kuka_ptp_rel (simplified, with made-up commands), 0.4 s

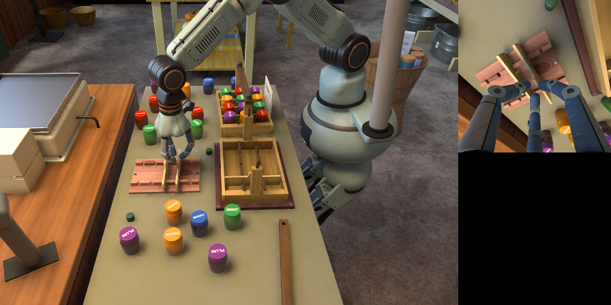R joints -28 39 81 -5 54 -89, 499 278 80, 0 0 -100, -50 86 0, 15, tips 0 -16 147, 14 7 146, -13 8 146. Torso joints 268. Base. Camera 388 1062 715, -4 -78 -63, -100 4 1

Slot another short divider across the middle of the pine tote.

PTP_REL {A1 -0.02, A2 1.02, A3 0.23, A4 -0.39, A5 -1.24, A6 0.32}
GRIP(25.5)
SET_thumb({thumb_x 0.0, thumb_y -4.9, thumb_z -0.1})
SET_index({index_x 4.1, index_y 3.5, index_z 1.2})
SET_middle({middle_x -5.4, middle_y 2.0, middle_z 1.0})
